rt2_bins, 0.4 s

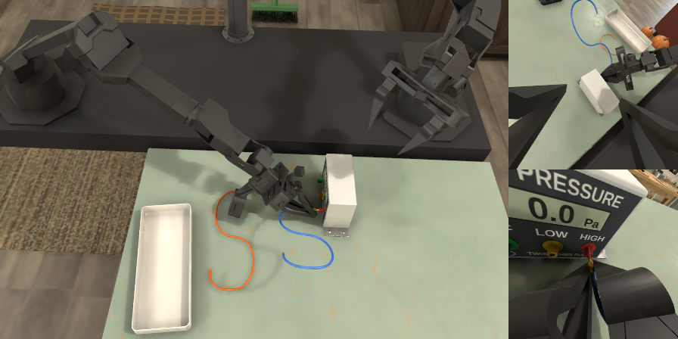R 370 188 843, 35 74 -57, 85 0 52, 3. L 326 303 1039, 36 -47 -81, -75 -66 6, 66. Camera 835 97 1626, -59 -3 -81, -5 100 0

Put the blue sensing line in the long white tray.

0 127 127 129 128 128 128 255 128 128 128 128 128 128 0
